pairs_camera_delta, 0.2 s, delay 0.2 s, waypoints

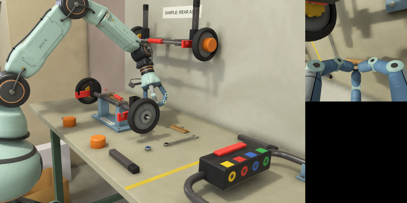R 22 22 1196, 28 95 -16, 12 13 98, 10, tips 0 -14 133, 11 6 133, -11 6 133. Base. Camera 422, 2 -97 -25

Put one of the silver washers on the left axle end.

position x=-10 y=-50 z=+0 rotation rx=-16.4 ry=-16.6 rz=-2.0 grip=-10 thumb thumb_x=+0 thumb_y=+3 thumb_z=-2 index index_x=-5 index_y=-3 index_z=-4 middle middle_x=+6 middle_y=-3 middle_z=-4 | base forward=+0 left=+0 turn_left=+0.0
